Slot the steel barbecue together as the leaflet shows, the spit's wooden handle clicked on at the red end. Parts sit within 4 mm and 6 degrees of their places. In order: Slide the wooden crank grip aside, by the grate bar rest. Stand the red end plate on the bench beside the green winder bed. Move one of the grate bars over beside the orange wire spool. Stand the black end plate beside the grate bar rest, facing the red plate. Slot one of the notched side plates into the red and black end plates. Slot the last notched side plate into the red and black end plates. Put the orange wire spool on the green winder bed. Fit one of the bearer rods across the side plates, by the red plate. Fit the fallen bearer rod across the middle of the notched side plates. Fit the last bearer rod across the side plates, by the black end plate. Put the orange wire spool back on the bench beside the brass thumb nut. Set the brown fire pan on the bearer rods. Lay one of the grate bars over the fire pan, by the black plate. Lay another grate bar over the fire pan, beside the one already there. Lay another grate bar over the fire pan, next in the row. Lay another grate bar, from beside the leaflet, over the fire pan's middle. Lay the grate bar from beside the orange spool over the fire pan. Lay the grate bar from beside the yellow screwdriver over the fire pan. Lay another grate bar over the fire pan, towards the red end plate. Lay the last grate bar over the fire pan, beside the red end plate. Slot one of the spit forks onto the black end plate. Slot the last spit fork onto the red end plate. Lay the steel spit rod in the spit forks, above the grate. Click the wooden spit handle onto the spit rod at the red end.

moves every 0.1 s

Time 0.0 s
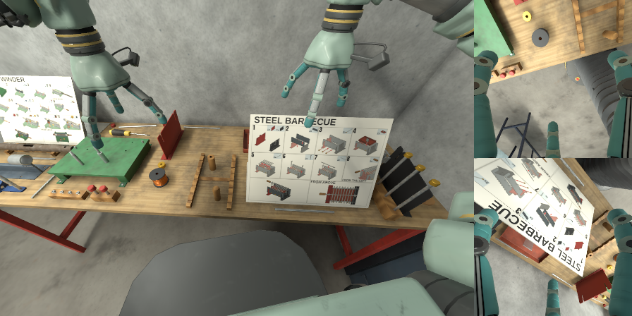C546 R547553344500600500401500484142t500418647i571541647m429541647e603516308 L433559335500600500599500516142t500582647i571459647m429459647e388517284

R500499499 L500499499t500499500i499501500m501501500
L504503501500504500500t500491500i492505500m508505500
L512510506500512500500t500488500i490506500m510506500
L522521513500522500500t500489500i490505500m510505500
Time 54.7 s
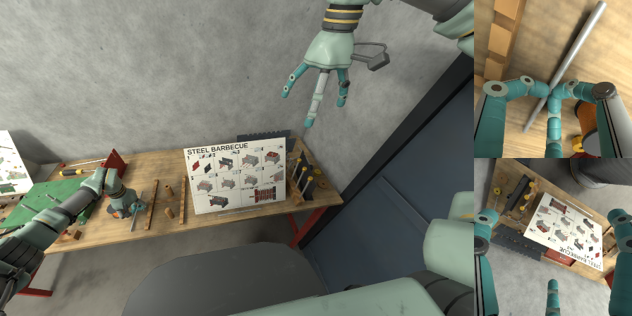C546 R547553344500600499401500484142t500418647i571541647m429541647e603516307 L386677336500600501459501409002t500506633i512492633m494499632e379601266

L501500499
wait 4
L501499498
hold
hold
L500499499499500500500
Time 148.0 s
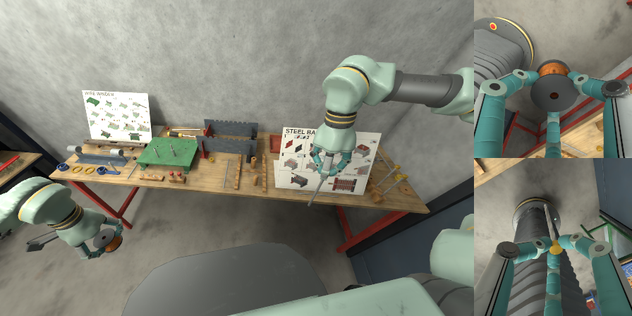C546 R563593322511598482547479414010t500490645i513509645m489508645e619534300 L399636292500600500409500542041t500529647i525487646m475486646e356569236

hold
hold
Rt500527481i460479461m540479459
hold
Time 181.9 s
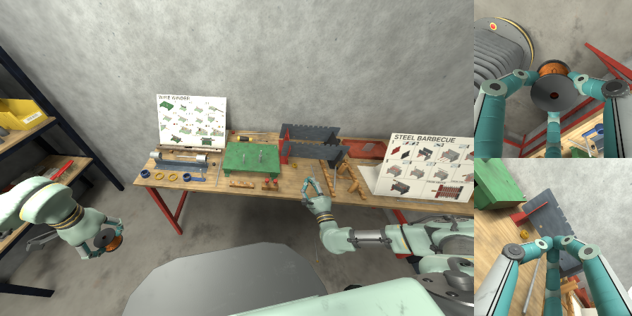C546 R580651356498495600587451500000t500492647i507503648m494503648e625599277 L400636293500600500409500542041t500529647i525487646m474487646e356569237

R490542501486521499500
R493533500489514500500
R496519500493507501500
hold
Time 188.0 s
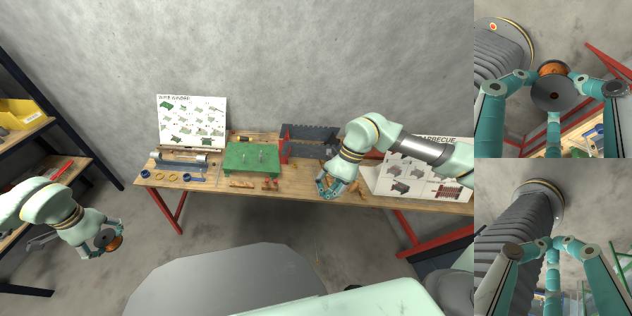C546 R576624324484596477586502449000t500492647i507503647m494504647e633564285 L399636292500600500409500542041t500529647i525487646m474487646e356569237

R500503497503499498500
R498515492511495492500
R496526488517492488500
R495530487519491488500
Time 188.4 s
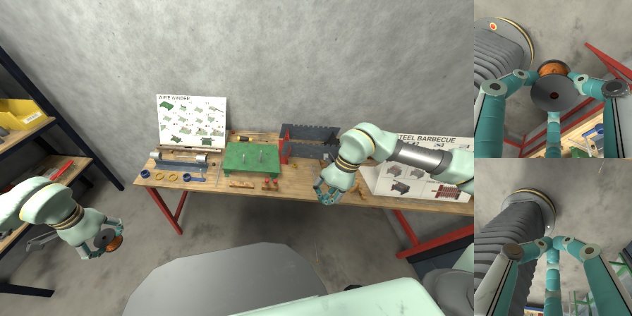C546 R576630322495599490589500454000t500492647i507503647m494504647e633565284 L400636292500600500409500542041t500529647i525487646m474487646e356569237

R496525490515493492500i495497497
R498515493509496496500
hold
hold
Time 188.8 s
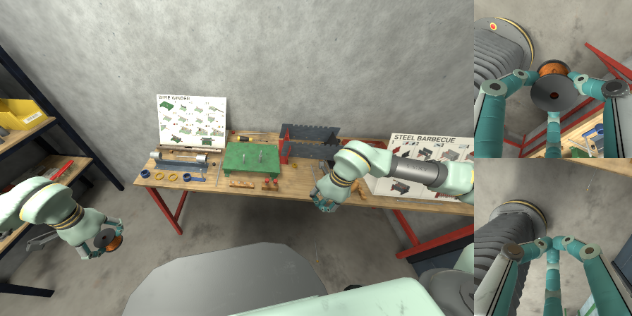C546 R575636320500600500591500459000t500492647i507503647m494504647e634567282 L399636293500600500409500542041t500529647i525487646m474487646e356569237

hold
hold
B501499499
B505493497
B510484492
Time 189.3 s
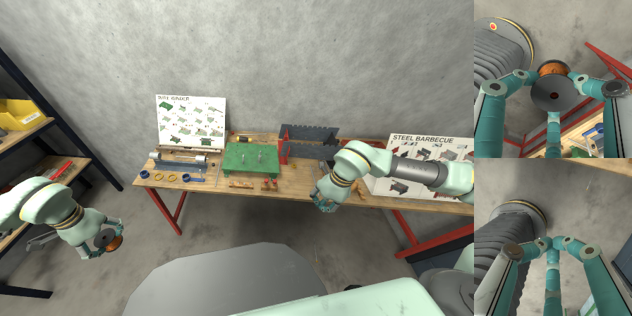C546 R576635321501600501591500459000t500492647i507503647m494504647e634567283 L400636293500600501409500542041t500529647i525487646m474487646e357569238

B517474487
R505502503 B523465481
B529457477
B533450474
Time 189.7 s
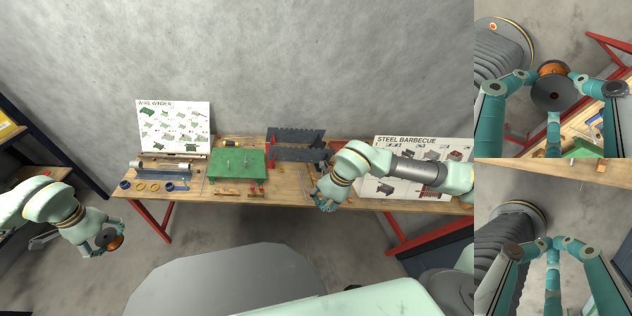C546 R576636321500600500591500459000t500492647i507503647m494504647e632567282 L400636293500600500409500542041t500529647i525487646m474487646e355569236

B536445471
B537441469
B538439468
B538439469
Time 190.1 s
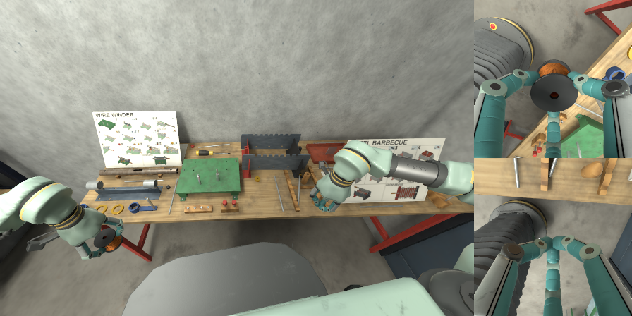C546 R575636320500600500591500459000t500492647i507503647m494504647e631567281 L400636292500600500409500542041t500529647i525487646m474487646e354569233

B538441469
B536445471
B533450474
B528456477
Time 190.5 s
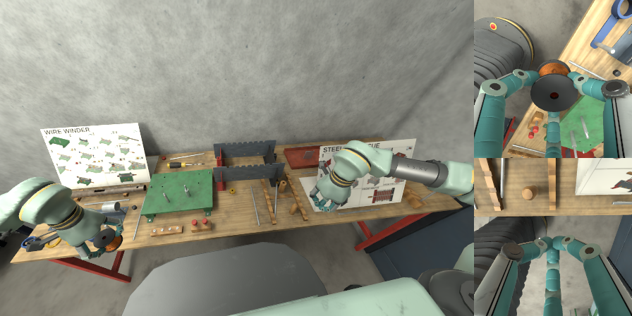C546 R575636320500600500591500459000t500492647i507503647m494504647e630567280 L399636292500600500409500542041t500529647i525487646m474487646e353569233

B523464481
B517473486
B511483491
hold
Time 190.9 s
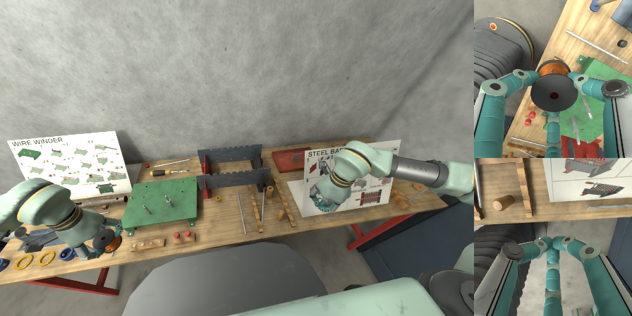C546 R574636319500600500591500459000t500492647i507503647m494504647e632566281 L399636291499600500409499542041t500529647i525487646m474487646e354568235

hold
hold
hold
hold
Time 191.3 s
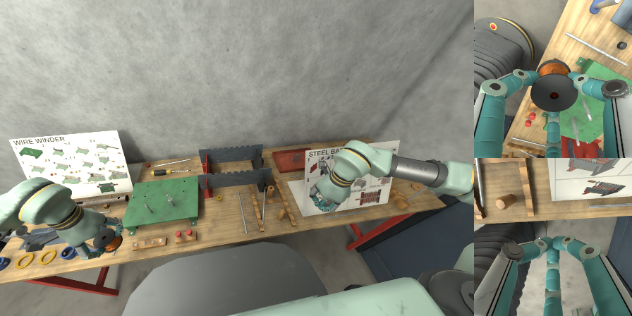C546 R576635321501600500591500459000t500492647i507503647m494504647e635567283 L400636293500600500409500542041t500529647i525487646m474487646e357569238

hold
hold
Ri496497497
hold
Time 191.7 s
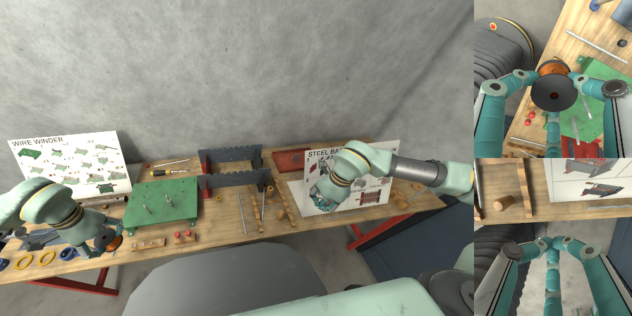C546 R575636320500600500591500459000t500492647i507503647m494504647e633567282 L399636292500600500409500542041t500529647i525487646m474487646e356569237

hold
hold
hold
L506491508500498500500
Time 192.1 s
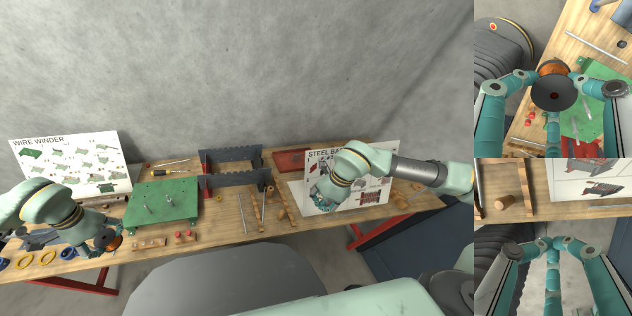C546 R575636321500600500591500459000t500492647i507503647m494504647e634567283 L400636293500600500409500542041t500529647i525487646m474487646e357569237

L513484518500496500500
L520476533500492500500
L521475542500487500500
L515480552500479500500
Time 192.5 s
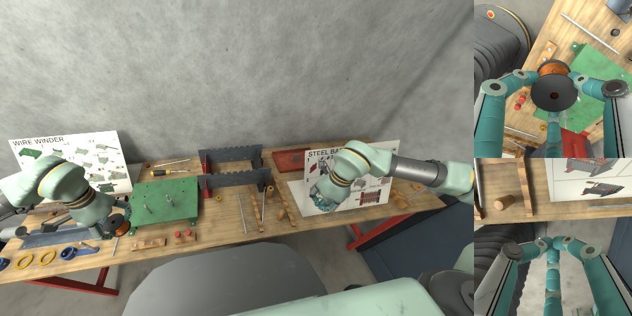C546 R575636321500600500591500459000t500492647i507503647m494504647e634567283 L406629304500600500405500531041t500529647i525487646m474487646e359571248

L507489558500472500500
L499497561500466501500
L495502561500464501500
L494504561500463501500
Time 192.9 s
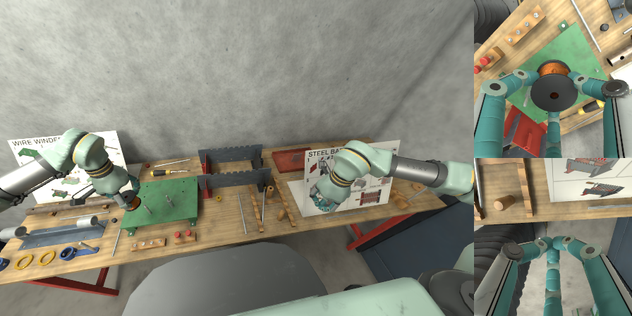C546 R575636320500600500591500459000t500492647i507503647m494504647e634567282 L405629326500600499400499491041t500529647i525487646m474487646e366574265

L496507560501464500500
L506514555501468500500
L517525547501474500500
Ri495497497 L529535536500481501500e537519536
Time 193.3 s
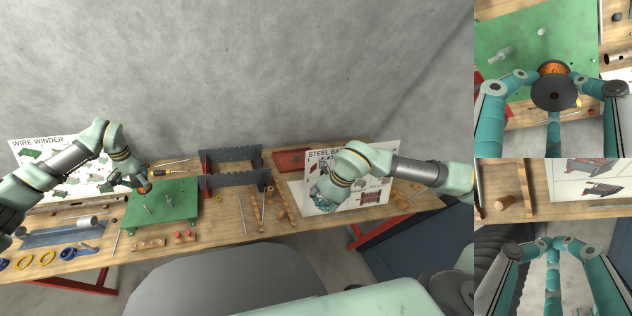C546 R575636320500600500591500459000t500492647i507503647m494504647e634567282 L408635345500600499411500455041t500529647i525487646m474487646e377579279

L534538529501486501500e536520530
L532535520501491501500e532518524
L526527514501493500500e526514518
L515516507
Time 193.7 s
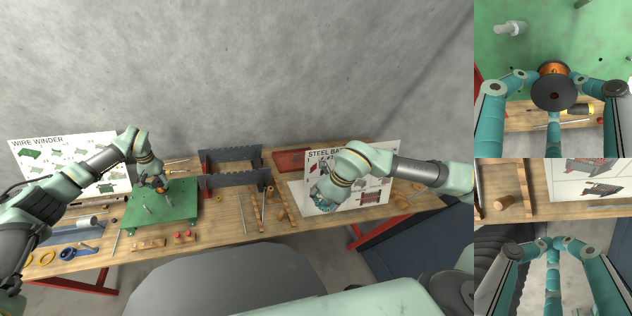C546 R575636320500600500591500459000t500492647i507503647m494504647e634567282 L418648352500600499417499444041t500529647i525487646m474487646e388585288

hold
hold
hold
hold
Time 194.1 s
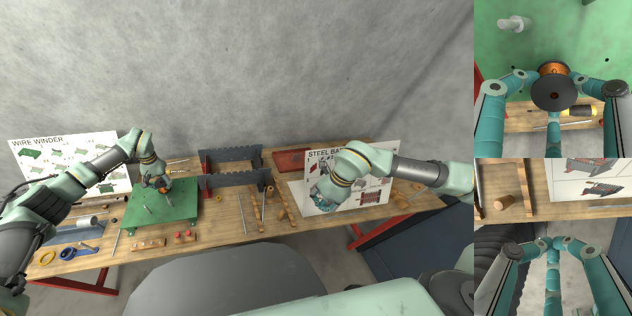C546 R575636320500600500591500459000t500492647i507503647m494504647e634567282 L420649353500600499417499444041t500529647i525487646m474487646e390586289

hold
L499497499
L499496498
hold
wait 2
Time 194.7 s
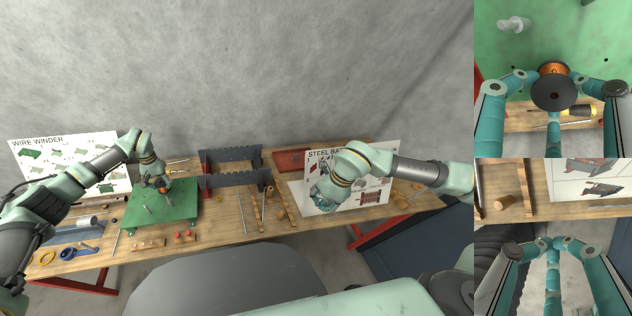C546 R575636320500600500591500459000t500492647i507503647m494504647e634567282 L419648353500600499417499444041t500529647i525487646m474487646e389585289

L500502499
L500508500
L501515500
L501518500
